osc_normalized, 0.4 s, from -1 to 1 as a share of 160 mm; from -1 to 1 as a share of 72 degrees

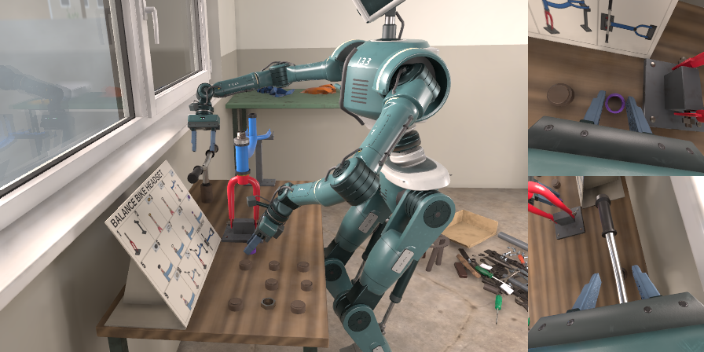R 578 -314 209, 10 45 -89, 97 -23 -1, 56. L 457 98 19, 57 -19 -80, -30 -95 1, 37. Base. Camera 562 1264 662, -12 -93 -34, -99 14 -2

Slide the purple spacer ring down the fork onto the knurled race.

[0.000, 0.000, 0.000, 0.000, 0.000, 0.000, -0.02, 0.000, 0.002, -0.005, 0.000, 0.000, 0.000, 1.00, 0.000, 0.000, 0.000]
